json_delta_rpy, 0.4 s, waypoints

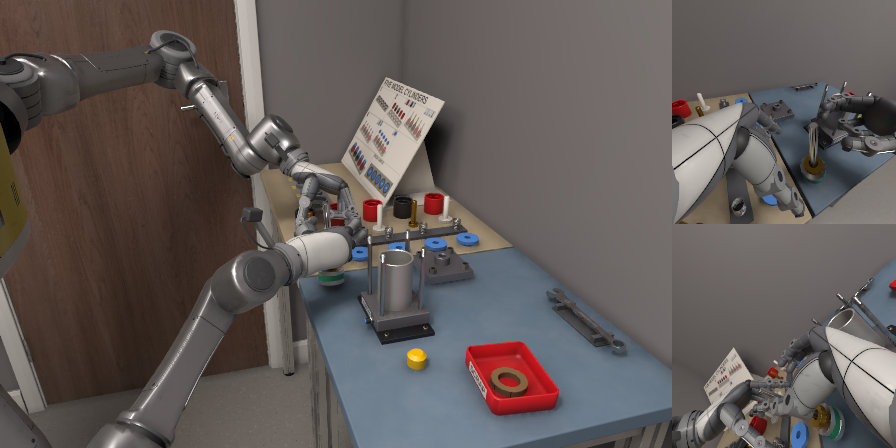R 619 46 139, 28 96 -7, 96 -28 0, 48, tips 13 18 134, 25 82 135, 7 82 135, -11 44 72. L 632 122 86, -11 -60 -79, -98 18 0, 73, tips 9 10 133, 16 -111 135, 6 -47 80, -11 -44 71. Base. Camera 444 -741 500, 21 89 -42, 97 -24 -2

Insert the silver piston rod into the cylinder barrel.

{"right": {"position": {"x": 0.1, "y": 4.3, "z": -0.1}, "rotation": {"roll": -1.9, "pitch": -0.2, "yaw": 0.0}, "grip": 0.37, "thumb": {"thumb_x": 0.6, "thumb_y": 4.5, "thumb_z": 0.6}, "index": {"index_x": -0.1, "index_y": -4.7, "index_z": -0.3}, "middle": {"middle_x": 0.0, "middle_y": -4.5, "middle_z": -0.2}, "ring": {"ring_x": 0.0, "ring_y": -0.5, "ring_z": -0.5}}, "left": {"position": {"x": -0.3, "y": -0.2, "z": 0.4}, "thumb": {"thumb_x": -0.2, "thumb_y": -0.8, "thumb_z": 0.0}, "index": {"index_x": 0.0, "index_y": -0.9, "index_z": -0.2}, "middle": {"middle_x": 0.2, "middle_y": -0.2, "middle_z": -0.6}, "ring": {"ring_x": 0.0, "ring_y": -0.4, "ring_z": -0.3}}, "base": {"forward": 0.2, "left": 0.0, "turn_left": 0.0}}
